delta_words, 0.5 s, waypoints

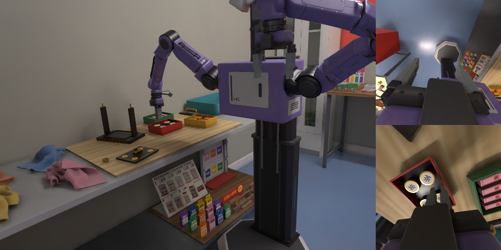R -213 411 1645, 0 100 0, -47 1 88, 13. L 251 100 828, 0 100 0, -70 0 72, 94. Base. Camera 510, -2 28 96, 100 8 0

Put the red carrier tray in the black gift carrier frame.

R left 7 up 1 away 18 ccw 17 open 1 L right 0 B501500500
